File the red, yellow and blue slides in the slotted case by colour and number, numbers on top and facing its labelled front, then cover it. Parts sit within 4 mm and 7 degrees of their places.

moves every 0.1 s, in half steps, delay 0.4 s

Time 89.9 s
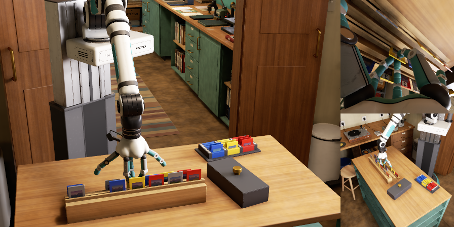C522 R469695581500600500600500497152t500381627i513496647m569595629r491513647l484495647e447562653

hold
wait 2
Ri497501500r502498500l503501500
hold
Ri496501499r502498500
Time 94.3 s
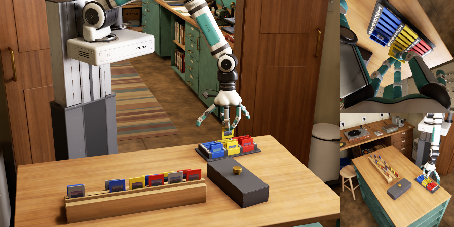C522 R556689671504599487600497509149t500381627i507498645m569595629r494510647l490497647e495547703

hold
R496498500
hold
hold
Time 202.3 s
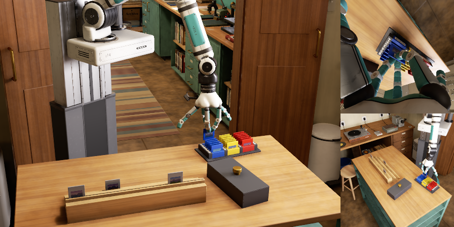C522 R537693675505599487599496509148t500381627i507498645m569595629r495509647l491497647e490540703

hold
hold
R496498498
R495498497
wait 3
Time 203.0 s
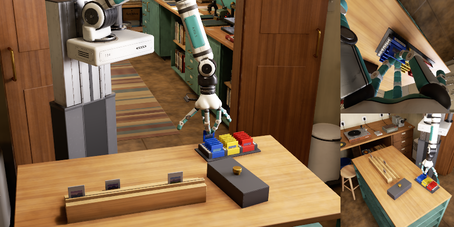C522 R537694675505599487599496509148t500381627i507498645m569595629r495509647l491497647e491541703

R501500498500502500500
R502504496499504502500
R500506496
R498506499500502500500
R497510501
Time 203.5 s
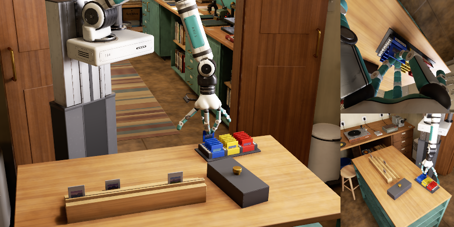C522 R536694675505599487599496509148t500381627i507498645m569595629r495509647l491497647e491541703

R497512501
R498512499
R498510499
hold
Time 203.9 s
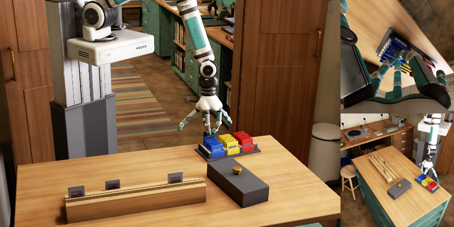C522 R537695674504599487600497507148t500381627i507498645m569595629r495509647l491497647e492543702

R497500501
hold
hold
Ri503499500r497502500l497499500
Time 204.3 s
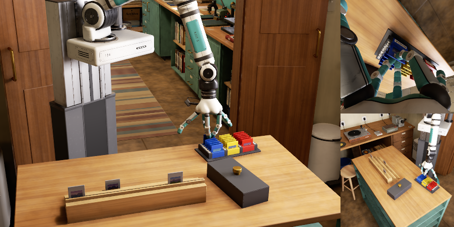C522 R537699674504599487600497507148t500381627i507498645m569595629r495509647l491497647e493545702

hold
hold
Ri503499500r498502500l497499500
Ri504499501r498502500l497499500
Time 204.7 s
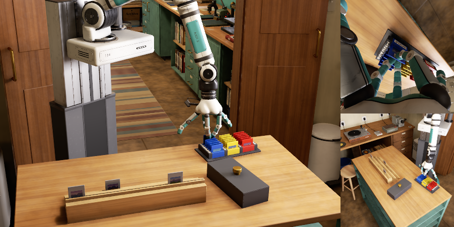C522 R537699675504599487600497507148t500381627i507498645m569595629r495509647l491497647e493545702

Rr498502500
Ri502499502
Rl499500500
hold
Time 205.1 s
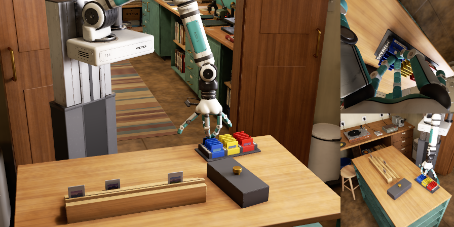C522 R537699675504599487600497507150t500381627i510497645m569595629r492511647l488496647e493545702

hold
R496492500t500532520i516495500m482475518r491512500l485495500
R497482496t500536520m480473518
R500464487t500533514m481474513
R504450471t500518503m488484504
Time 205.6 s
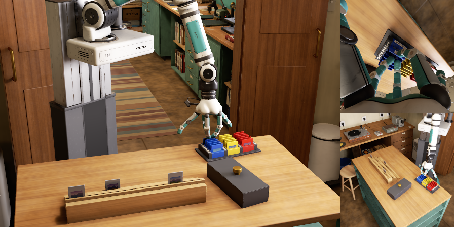C522 R537699674504599487600497507152t500381627i514495647m569595629r490513647l485495647e493545702

R512450437503500499500t500512500m492489501
R522460404503498499500t500511500m494491500
R528478384503498499500t500510500m494492500
R529492378503498499500t500511500m494491500
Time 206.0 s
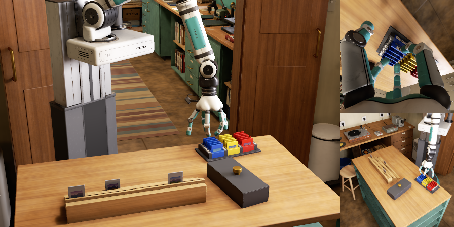C522 R538693672504599487600497507114t500418647i528491647m549567647r482524647l472491647e491542702

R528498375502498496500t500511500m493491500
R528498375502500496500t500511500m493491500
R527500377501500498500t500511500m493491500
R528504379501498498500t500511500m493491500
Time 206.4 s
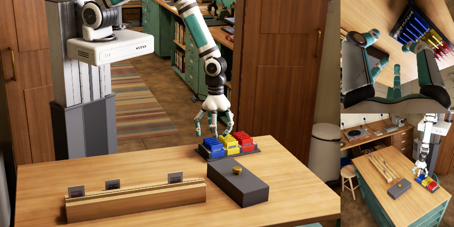C522 R543687651505599489600496508096t500432647i530490647m541556647r482525647l470490647e487543694

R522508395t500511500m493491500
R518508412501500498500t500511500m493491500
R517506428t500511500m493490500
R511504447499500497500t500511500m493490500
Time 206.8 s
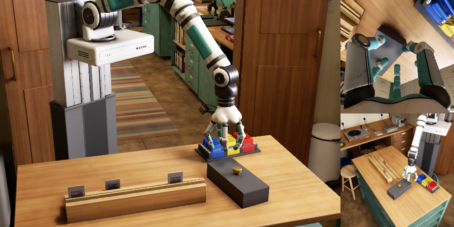C522 R551687623506599491599495509078t500447647i530490647m533545647r482525647l470490647e487557681

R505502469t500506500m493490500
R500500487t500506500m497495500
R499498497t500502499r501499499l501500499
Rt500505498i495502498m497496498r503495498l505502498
